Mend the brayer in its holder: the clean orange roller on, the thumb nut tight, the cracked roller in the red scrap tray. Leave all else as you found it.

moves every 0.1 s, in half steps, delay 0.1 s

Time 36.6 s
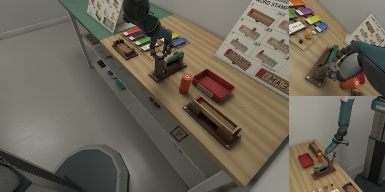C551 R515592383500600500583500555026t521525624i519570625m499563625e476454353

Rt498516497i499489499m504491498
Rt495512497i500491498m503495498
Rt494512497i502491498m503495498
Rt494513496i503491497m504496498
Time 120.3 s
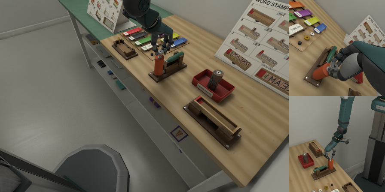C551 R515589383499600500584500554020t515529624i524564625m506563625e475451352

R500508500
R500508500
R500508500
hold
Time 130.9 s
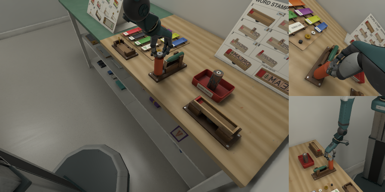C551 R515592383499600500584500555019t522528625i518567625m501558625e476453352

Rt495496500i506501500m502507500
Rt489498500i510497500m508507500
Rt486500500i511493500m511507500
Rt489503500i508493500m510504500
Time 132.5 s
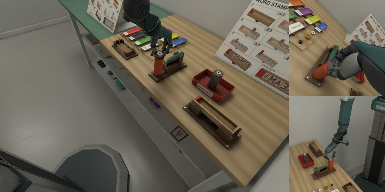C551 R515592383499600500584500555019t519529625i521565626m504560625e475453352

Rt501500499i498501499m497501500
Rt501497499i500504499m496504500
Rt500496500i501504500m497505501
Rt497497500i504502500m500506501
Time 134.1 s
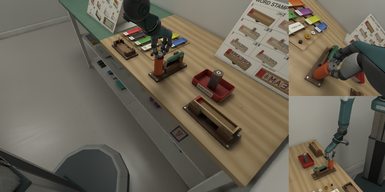C551 R515592383499600500584500555019t513529625i527563626m509563625e475453352

Rt508519494i493492496m496490497
Rm496490497
Ri496490497m498490497
Rt502501500i497500500m497500501
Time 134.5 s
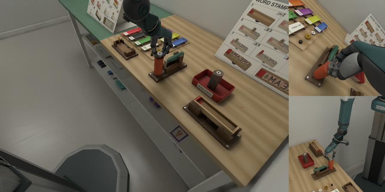C551 R515592383499600500584500555018t520529625i520566625m504559625e475453352

Rt502498500i499502500m496503501
Rt502496499i500504499m496504500
Rt499497499i503503499m498504500
Rt494497500i507500500m503506500
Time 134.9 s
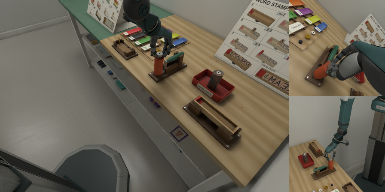C551 R515592383499600500584500555025t522526624i519569625m499562625e475453352

Rt488499500i511496500m508507500
Rt486501500i511493500m511507500
Rt490504500i507493500m509503500
Rt498510499i500492499m505496499
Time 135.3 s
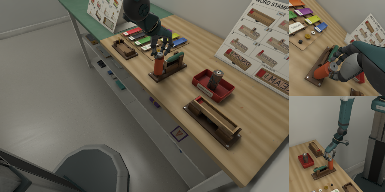C551 R515592383499600500584500555027t509525624i531565625m508569625e476453352

Rt504517497i495490498m501490498
Rt507519495i493489497m499488497
Rt510516496i495492498m498489497
Ri495493498m497490497
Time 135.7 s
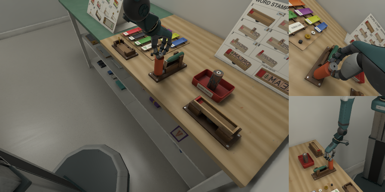C551 R515592383499600500584500555017t508530624i529560625m512565625e476453352

Rt510516496i495493498m496490497
Rt509517495i494493497m495490497
Rt509518494i494493497m495489497
Ri493492497m495489497
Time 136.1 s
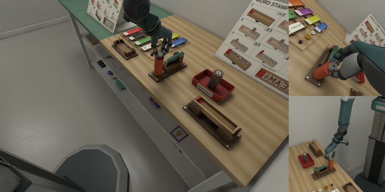C551 R515592383499600500584500555019t513529625i526563626m508563625e475453352

Rt507519494i494492497m496489497
Ri495491497m498489497
Rt504520494
Rt501500499i499502499m497501500
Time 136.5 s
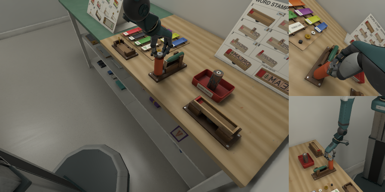C551 R515592383499600500584500555018t521529625i519565626m503559625e475453352

Rt501497499i500504499m496504500
Rt500496499i501504499m496505500
Rt496497500i505501500m500506500
Rt490498500i509498500m506507500
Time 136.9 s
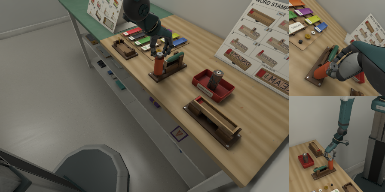C551 R515592383499600500584500555026t521525624i520569625m499563625e476453352

Rt486500500i511494500m511507500
Rt488502500i509493500m511504500
Rt495507500i503493500m507499500
Rt502514498i497491499m502492498
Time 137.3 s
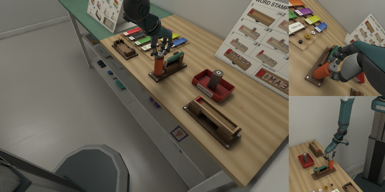C551 R515592383499600500584500555025t508526624i531563625m510569625e476453352

Rt506519496i494489498m499488497
Rt510516496i494492498m498488497
hold
Rt510516496i495493497m496490497
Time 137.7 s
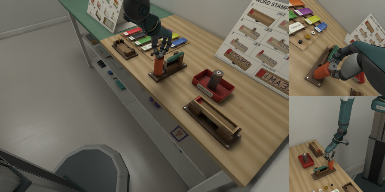C551 R515592383499600500584500555018t510530625i529561626m512564625e476453352

Rt509517495i495493497
Rt509518495i494492497m495490497
Rt508518494i493492497m495490497
Rt507519494i493491497m496489497
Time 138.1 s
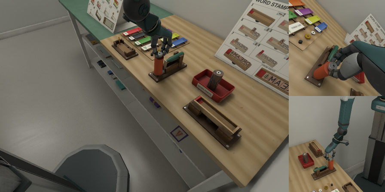C551 R515592383499600500584500555019t515529625i525564626m508563625e475453352

Rt506519494i494491497m497489497
Rt504520494
Rt502501499i498500499m497500500
Rt501498499i500503499m496503500
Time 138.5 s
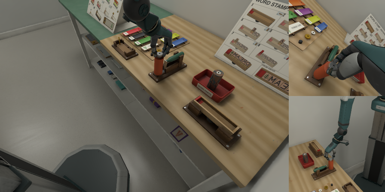C551 R515592383499600500584500555018t522529625i518566626m503558625e475453352

Rt500496500i501504500m496505501
Rt498497500i504502500m498505500
Rt492497500i508499500m504507500
R500500500t487499500i511495500m509507500
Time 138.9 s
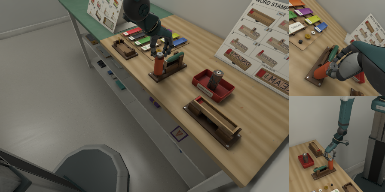C551 R515592383499600500584500555026t521525625i520569625m499563625e476453352

Rt486501500i511493500m511506500
Rt492504500i506493500m508501500
Rt500512499i499492499m504494499
Rt506518497i494490498m500489498
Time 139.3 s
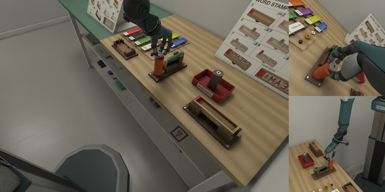C551 R515592383499600500584500555024t507527625i532562625m511569625e476453352

Rt507519495i493490497m499489497
Rt510516496i495492498m498489497
Ri495493498m497490497
Rt510516495i495493497m496489496
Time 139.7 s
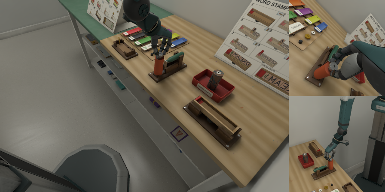C551 R515592383499600500584500555018t510530625i529560626m512565625e476453352

Rt509517495i494493497m495489497
Rt509518494i493493497m495489497
Ri493492497m496489497
Rt507520494i494492497m497489497
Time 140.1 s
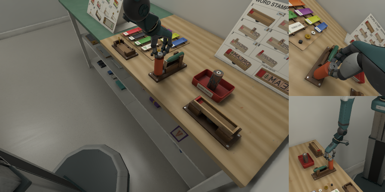C551 R515592383499600500584500555020t517529625i523565626m506562626e476453352

Ri496491497m498489497
Ri497490497m499490497
Rt500499499i499502499m496502500
Rt500496499i501504499m496505500
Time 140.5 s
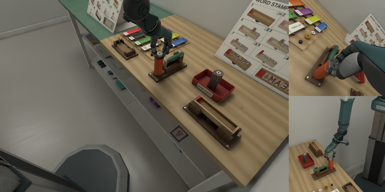C551 R515592383499600500584500555017t523529625i518566626m503557625e476453352

Rt498496499i503504499m496506500
Rt494496500i506501500m501507501
Rt489498500i510497500m507508500
Rt486500500i511493500m512507500
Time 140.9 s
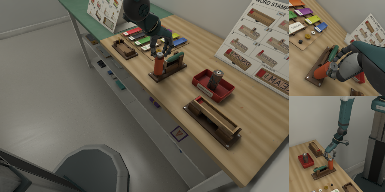C551 R515592383499600500584500555027t519525624i522570625m500565626e476453352

Rt489503500i508492500m510504500
Rt496508499i501492499m506497499
Rt503516498i496490499m501491498
Rt507519496i493489498m499488497
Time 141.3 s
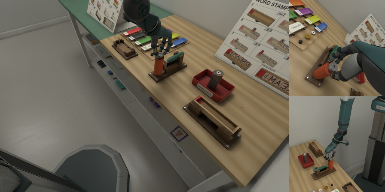C551 R515592383499600500584500555020t507529624i531561625m511568625e476453352

Rt510516496i495492498m498489497
Ri495493497
Rt510516496i495493497m496490497
Rt509517495i494493497m495490497
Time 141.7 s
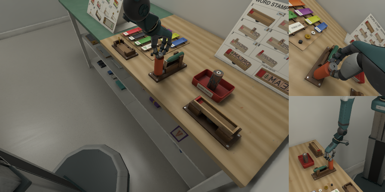C551 R515592383499600500584500555018t510530624i529561625m512565625e476453352

Rt509517494i493493497m495489497
Rt508518494i493493497m496489497
Rt507519494i494492497m497489497
Rt505519494i495491497m497489497
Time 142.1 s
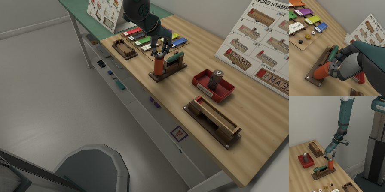C551 R515592383499600500584500555019t517529625i522565626m506561625e476453352

Rt504520494
Rt501500500i498501500m497500501
Rt501497500i500504500m496504501
Rt500496500i501504500
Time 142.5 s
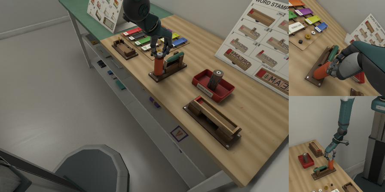C551 R515592383499600500584500555019t522528625i518567626m501559625e476453352

Rt497497500i504502500m500506500
Rt491497500i509498500m505507500
Rt487499500i512495500m510507500
Rt487501500i510493500m511505500
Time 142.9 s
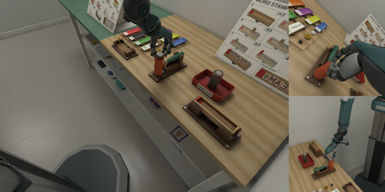C551 R515592383499600500584500555028t516525625i525568626m502566626e476453352

Rt493506499i504493499m507500499
Rt501513498i497491498m503493498
Rt506519496i494489497m500489497
Rt510517496i494491498m498488497
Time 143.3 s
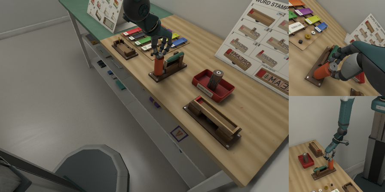C551 R515592383499600500584500555019t508530624i530561625m511566625e476453352

Ri495492498
Rt510516496i495493498m497490497
Rt509517495i494492497m496490497
Rt509517495i494492497m495490497
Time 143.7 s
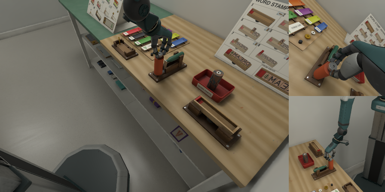C551 R515592383499600500584500555018t511529625i528562626m511564625e476453352

Rt508518494i493492497m495490497
Rt508519494i494492497m496489497
Ri494491497m497490497
Rm498490497
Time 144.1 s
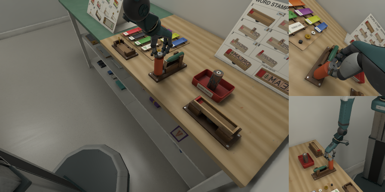C551 R515592383499600500584500555019t518529625i522565626m505560625e475453352

Rt502501499i497500499m497500500
Rt501498499i499502499m496503500
Rt502496499i501504499m496505500
Rt499497500i503502500m498505501
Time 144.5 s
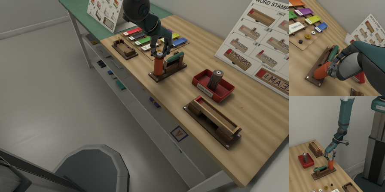C551 R515592383499600500584500555022t521527624i518568625m500560625e475453352

Rt494497500i507500500m503506501
Rt488499500i510496500m509507500
Rt486501500i511493500m512506500
Rt491503500i507493500m509502500
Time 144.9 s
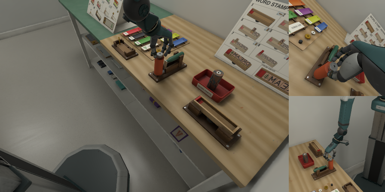C551 R515592383499600500584500555028t514525624i527567625m504568626e476453352

Rt498510499i500492499m505496499
Rt504517497i495490498m501490498
Rt506519496i494489497m499488497
Rt510516497i495492498m498489497
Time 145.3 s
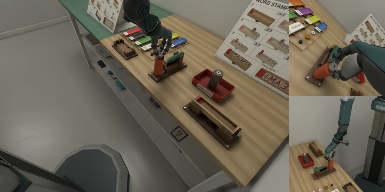C551 R515592383499600500584500555018t508530624i530560625m512566625e476453352

Rm497490497
Rt509516496i495493498
hold
Rt507517495i496493497m497490496
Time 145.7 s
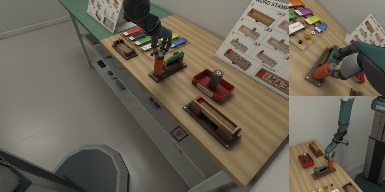C551 R515592383499600500584500555019t511529625i528561626m511564625e475453352

Rt507517495i496492497
Rt507517495i496492497m497490497
Rm497490497
Rt506517495
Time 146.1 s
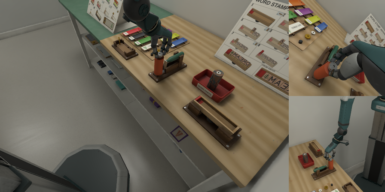C551 R515592383499600500584500555019t514529625i527562626m510564625e475453352

Rt501514496i498492498m498495498
Rt498504498i500498499m498501499
Rt497496499i502503499m498505500
hold
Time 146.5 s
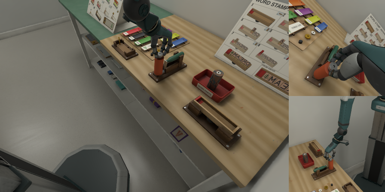C551 R515592383499600500584500555021t513528625i527563626m507565625e475453352

Rt500496500i501503500m498503500
Rt502498500i499503500m497501500
R500500500t503499500i498502500m497500500
Rt499500500i500499500m501500500
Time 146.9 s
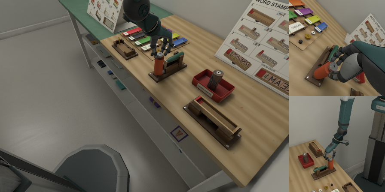C551 R515592383499600500584500555028t513524624i528567625m505568625e476453352

Rt500499500i499501500m502501500
Rt501499500i497503500m502502500
Rm501502500
Rt502505500i498495500m500495500
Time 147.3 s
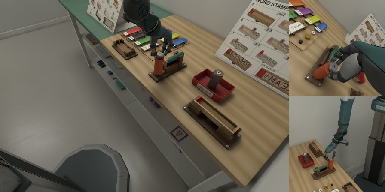C551 R515592383499600500584500555030t514524624i525569625m506569625e476453352

Ri499496500m500495500
Ri500496500m500495500
Rt500501500i500501500m500495500
Rt500499500m500495500
Rt500503499i500499499m500499499
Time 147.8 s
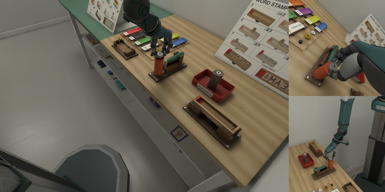C551 R515592383499600500584500555023t515527624i524566625m506564626e476453352

Rt501509498i499496499m500498498
Rt501508498
Rm500497499
Rt501508498i499496499m500496498
Rt501510498i499495499m500495498
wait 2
Rt501511497
Ri500495499m500495498
hold
Rt501511497i499494499
Rm500494498
Rt501512497
Ri499494498
hold
Rt501513496
hold
Rt501514496i499494498
Ri499493498
Rm499493498
Rt501511497i499494498m500495498
Rt500498500i501503500m498503500
Rt499495500i502504500m498504500
Rt497496500i504503500m500505500
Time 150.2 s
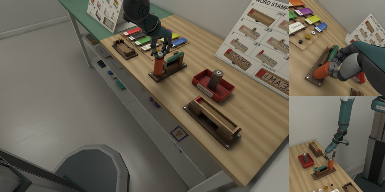C551 R515592383499600500584500555021t515528624i524565625m506564625e476453352

Rt494498500i506499500m504504500
Rt492501500i507497500m507504500
Rt494503500i505496500m506502500
Rt499507499i501494499m504498499
